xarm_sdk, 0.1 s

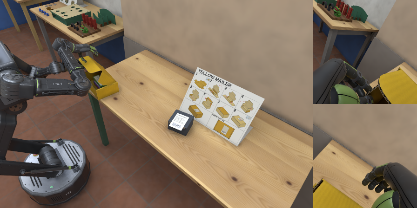R 514 -1 1044, 32 -2 -95, 95 -2 32, 62, tips 15 8 124, 21 85 125, 4 85 125, -12 86 121, -27 88 109. L 496 85 943, 82 -32 -48, -36 -93 1, 1, tips 16 -41 124, 22 -58 126, 5 -56 123, -13 -53 121, -28 -55 109. Base. Camera 65 -1256 1808, 46 56 -69, 78 -63 0
right.set_servo_cartesian([514.0, -0.6, 1043.7, 161.2, 0.8, 88.7])
right.set_gripper_position(552)
right.move_thumb(15.1, 8.0, 124.2)
right.move_index(21.1, 85.4, 125.2)
right.move_middle(4.1, 85.3, 125.1)
right.move_ring(-12.5, 86.5, 121.2)
right.move_little(-27.0, 88.4, 109.2)
left.set_servo_cartesian([496.3, 85.3, 942.5, 179.2, -61.6, -20.2])
left.set_gripper_position(10)
left.move_thumb(15.9, -40.9, 124.2)
left.move_index(21.5, -58.0, 126.3)
left.move_middle(4.7, -56.2, 123.1)
left.move_ring(-12.6, -53.2, 121.0)
left.move_little(-27.9, -55.2, 108.8)
base.move(0.0, 0.0, 0.0)

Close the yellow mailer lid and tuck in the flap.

right.set_servo_cartesian([512.4, -2.0, 1029.4, 162.3, 0.4, 88.7])
right.move_thumb(15.2, 8.1, 123.9)
right.move_index(21.4, 85.8, 124.8)
right.move_middle(4.1, 85.0, 125.1)
right.move_little(-27.0, 88.5, 109.2)
left.set_servo_cartesian([488.4, 85.2, 942.3, 179.4, -61.5, -20.4])
left.set_gripper_position(150)
left.move_thumb(15.9, -29.0, 124.2)
left.move_index(21.5, -67.0, 125.3)
left.move_middle(4.7, -67.2, 124.1)
left.move_ring(-12.6, -62.2, 121.0)
left.move_little(-27.9, -66.2, 108.8)
base.move(0.1, -0.1, 0.0)
